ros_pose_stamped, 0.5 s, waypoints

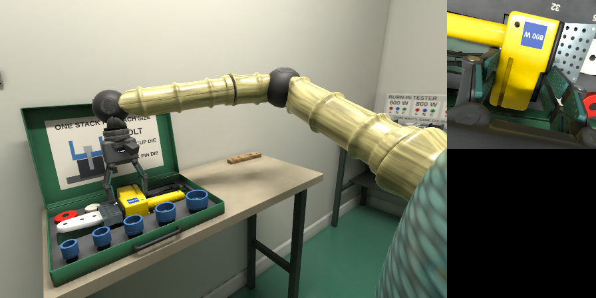R 768 -79 857, -13 3 -99, 33 94 -1, 70. Base. Camera 202 214 1142, 59 -76 -28, -79 -61 -2
pose: {position: {x: 0.7682, y: -0.0786, z: 0.8568}, orientation: {x: -0.168, y: -0.983, z: -0.004, w: 0.067}}
gripper: {position: 0.0702}
base: {forward: 0.0000, left: 0.0000, turn_left: 0.000}

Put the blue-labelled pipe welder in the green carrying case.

pose: {position: {x: 0.7675, y: -0.0787, z: 0.8565}, orientation: {x: -0.167, y: -0.984, z: -0.004, w: 0.068}}
gripper: {position: 0.0844}
base: {forward: -0.0001, left: 0.0000, turn_left: 0.000}
